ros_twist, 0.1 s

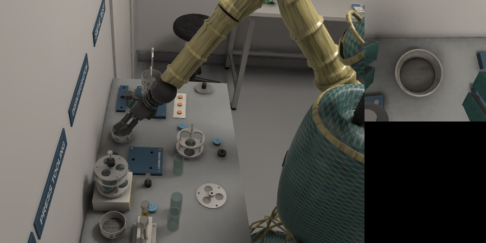R 775 71 890, 61 9 -79, 14 -99 0, 112. Camera 187 951 1868, 28 -68 -68, -90 -44 7

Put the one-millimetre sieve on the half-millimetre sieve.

twist: {linear: {x: 0.016, y: 0.007, z: -0.045}, angular: {x: 0.00, y: 0.00, z: 0.00}}
gripper: {position: 0.112}
